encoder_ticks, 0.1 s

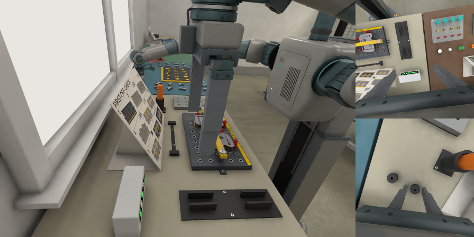R joints 92 31 -108 56 -79 77 -172, 771 -336 6, -1 0 -100, -26 97 0, 50. L joints 123 58 -101 92 108 -107 35, 570 431 313, 0 0 -100, 0 100 0, 128. Torso joints 687. Base. Camera 641 722 485, -9 -87 -49, -100 7 6
3095,2406,822,2686,1150,2928,92,50,3449,2710,903,3095,3277,831,2445,128,687,0,0,2048

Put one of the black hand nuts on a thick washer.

3079,2406,840,2683,1132,2928,92,50,3450,2710,904,3094,3278,830,2445,128,687,0,0,2048
